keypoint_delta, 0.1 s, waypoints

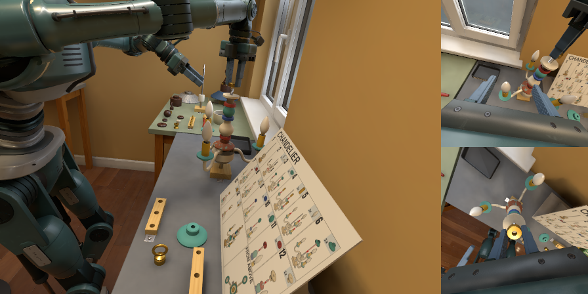R 58 131 792, 0 100 -1, 75 0 -67, 29. L -58 157 892, 83 56 2, 2 1 -100, 76. Base. Camera 483, 5 42 91, 99 -12 0

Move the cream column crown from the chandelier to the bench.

R500480490522500481478500519 L505500486499499505501501491 B500500500
